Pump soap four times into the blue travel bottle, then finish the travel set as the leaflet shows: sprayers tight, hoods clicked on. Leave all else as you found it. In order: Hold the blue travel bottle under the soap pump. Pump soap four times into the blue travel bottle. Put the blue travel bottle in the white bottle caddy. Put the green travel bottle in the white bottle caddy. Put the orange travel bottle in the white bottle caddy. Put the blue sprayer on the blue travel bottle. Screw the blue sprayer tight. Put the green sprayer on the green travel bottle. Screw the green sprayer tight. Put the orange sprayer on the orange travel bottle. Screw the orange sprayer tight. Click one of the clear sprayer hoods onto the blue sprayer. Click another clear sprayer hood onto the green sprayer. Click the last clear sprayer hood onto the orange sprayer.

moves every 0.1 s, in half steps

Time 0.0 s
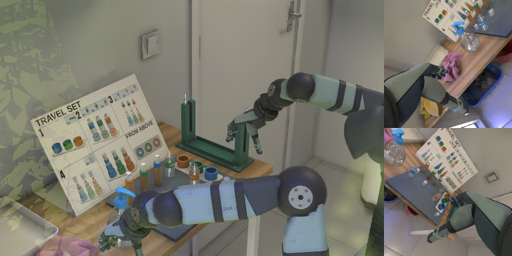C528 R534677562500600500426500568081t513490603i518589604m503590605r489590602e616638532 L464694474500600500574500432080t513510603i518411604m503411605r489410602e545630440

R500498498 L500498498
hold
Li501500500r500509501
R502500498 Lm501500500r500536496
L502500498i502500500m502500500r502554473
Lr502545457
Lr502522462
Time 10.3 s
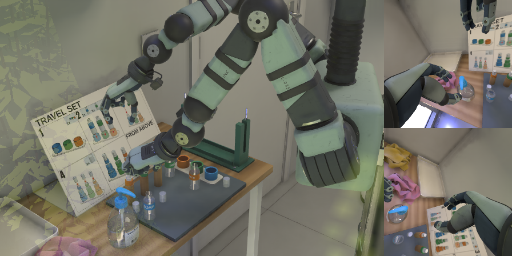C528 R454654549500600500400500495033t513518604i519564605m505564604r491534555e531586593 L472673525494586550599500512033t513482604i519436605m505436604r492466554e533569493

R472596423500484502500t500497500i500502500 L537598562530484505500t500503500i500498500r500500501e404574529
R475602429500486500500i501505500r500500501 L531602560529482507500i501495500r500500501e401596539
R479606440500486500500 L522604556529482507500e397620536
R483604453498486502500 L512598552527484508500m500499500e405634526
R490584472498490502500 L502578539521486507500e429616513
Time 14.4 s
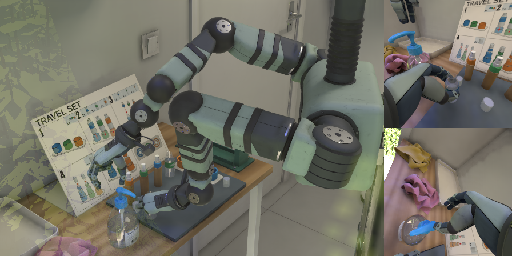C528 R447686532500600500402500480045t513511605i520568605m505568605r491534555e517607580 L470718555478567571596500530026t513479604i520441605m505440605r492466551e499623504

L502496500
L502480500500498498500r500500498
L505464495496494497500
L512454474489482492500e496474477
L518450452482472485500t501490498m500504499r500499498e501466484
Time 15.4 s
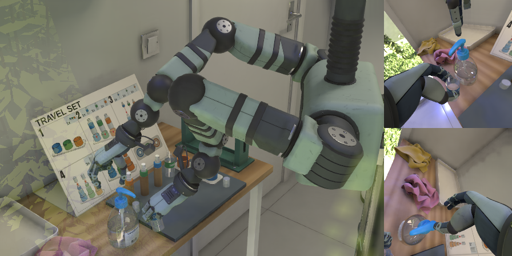C528 R447686532500600500402500480045t513511605i520568605m505568605r491534555e517607580 L475708527474588540573490568025t513479604i520441605m505441604r492465547e499611497

L480506462489476482500
L480504489493486491500
L490502498497494495500
hold
hold
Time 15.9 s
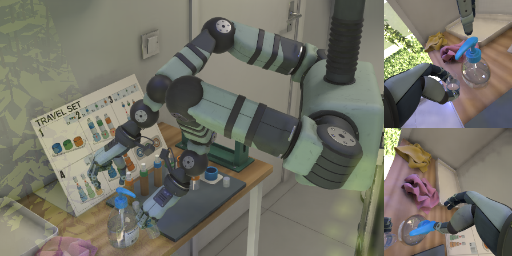C528 R447686532500600500402500480045t513511605i520568605m505568605r491534555e517607580 L471709524477591534566489575025t513479604i520441605m505441604r492464547e498611494

hold
hold
hold
hold
R500504502 L493496505498500498500
R498510502 L484496510499500496500
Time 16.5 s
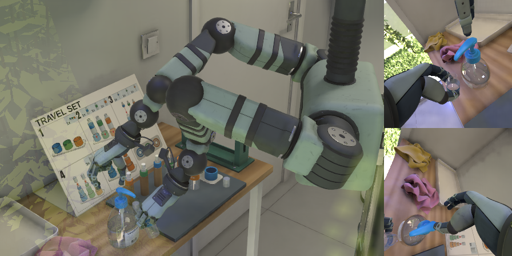C528 R447687532500600500402500480045t513511605i520568605m505568605r491534555e517608580 L470708525478591534566488575025t513479604i520441605m505441604r492464547e498611494

R496512501 L478494513497500493500
R495510503 L480496511
R497506504 L489496506498500498500
L498498502
R502500500
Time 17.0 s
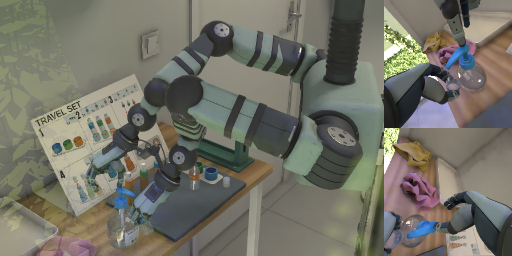C528 R445689533500600500402500480045t513511605i520568605m505568605r491534555e516609580 L467708527481593533565488575025t513479604i520441605m505441604r492464547e498610494

L502498500500500500500
hold
hold
hold
R504512499
R504524499
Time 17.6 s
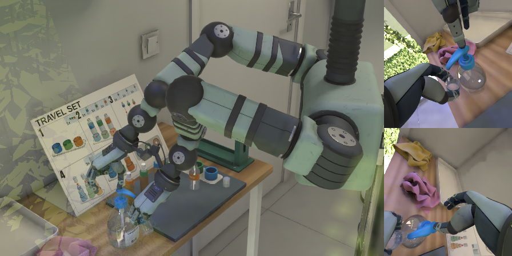C528 R445690533500600500402500480045t512510604i520568605m505568605r491534555e516610579 L467708527481593533565487575025t513479604i520441605m505441604r492464547e498610494

R504532499
R504536501
R504532501
R504526501
hold
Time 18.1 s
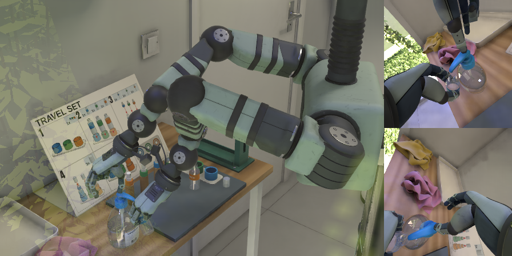C528 R445693532500600500402500481046t511510604i520568605m505568605r491534555e515613579 L467708527480593533565488575025t513479604i520441605m505441604r492464547e498611494

hold
Rt502501501
hold
hold
R506524503t503502501
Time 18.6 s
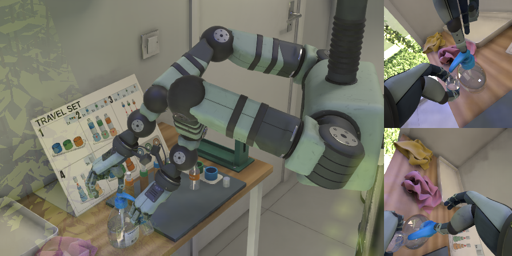C528 R445693532501600500402501481046t511510604i520568605m505568605r491534555e515613578 L467708527481593533565488575025t513479604i520441605m505441604r492464547e498611494

R506528503
hold
R506530501
hold
Rt503502500
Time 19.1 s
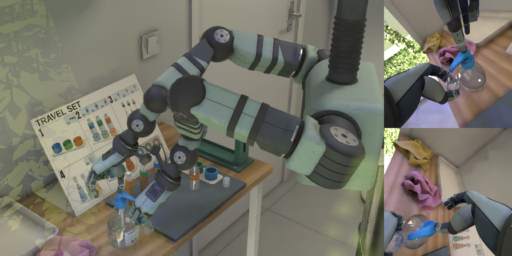C528 R445693533501600500402501481046t512510605i520568605m505568605r491534555e515613578 L467708527480593532565488575025t513479604i520441605m505441604r492464547e498611494

hold
hold
Rt504503501
Lt502490498i500506499m499504500
R506518501
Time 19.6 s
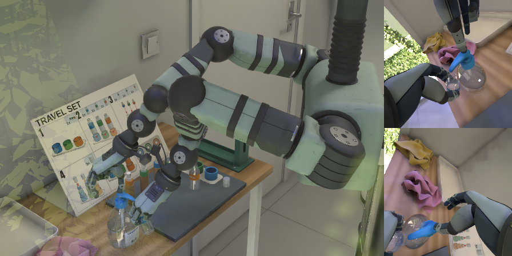C528 R445693533501600500402501481045t512510604i520568605m505568605r491534555e515613578 L467708527480593532565488575025t513479604i520441605m505441605r492464547e498611494

R506502501
R504488501
R504480501
R506484499
hold
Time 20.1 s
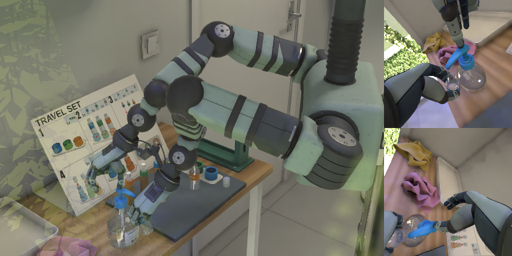C528 R445689533501600500402501480043t515512605i520568605m505568605r491534555e516610579 L467708527481593532565487575025t514479604i520441605m505441605r492464547e498611494

Rt499500500
R502500500t498499499
R502510500t497498499
R504524501
R504536501t499499500e490532498
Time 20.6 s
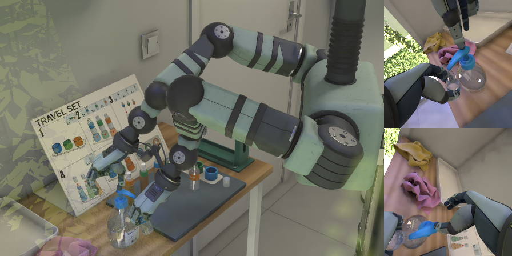C528 R445691532500600500402500480044t513512604i520568605m505568605r491534555e516610579 L467708527481593533565487575025t514479604i520441605m505441605r492464547e498610494

R504544503
R504538503
R504530503t500499501
hold
hold
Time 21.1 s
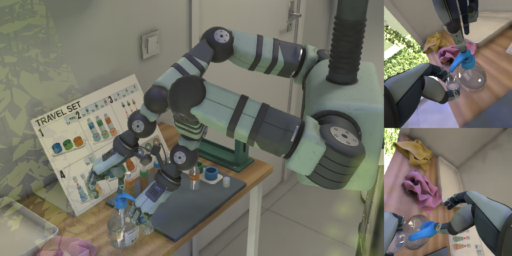C528 R445693532500600500402500481045t512510604i520568605m505568605r491534555e515613578 L467708527480593533565488575025t514479604i520441605m505441605r492464547e498611494

Lt500491498
Rt501500501
hold
R507522505t502500501
R507508505
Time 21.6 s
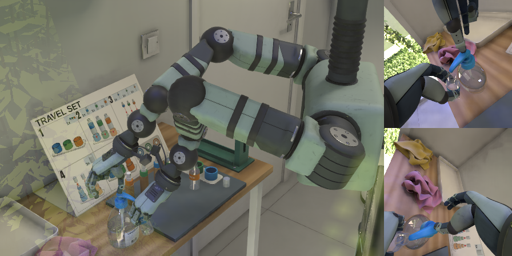C528 R445693532501600500402501481044t512511604i520568605m505568605r491534555e515613578 L467708527481593533565487575025t513479604i520441605m505441605r492464547e498611494

R505492505
R504480503
R506484501
R506492501
hold
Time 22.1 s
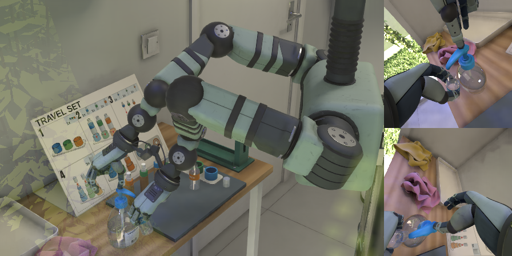C528 R445690533500600500402500480045t514510605i520568605m505568605r491534555e516610579 L467708527481593533565487575025t513479604i520441605m505441605r492464547e498611494

Rt499500500
R502506500
R502520500
R504532501
R504542501t500501499
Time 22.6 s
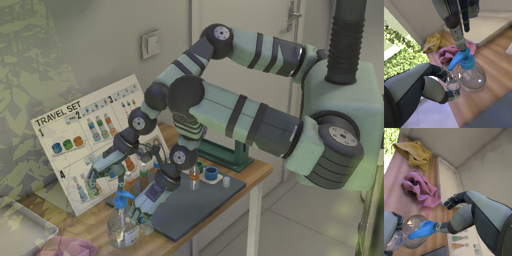C528 R445692533500600500402500481046t513510605i520568605m505568605r491534555e516611579 L467708527480593533565488575025t513479604i520441605m505441605r492464547e498610494

R504540501
R504534501
Rt500502500
Rt501503501
hold
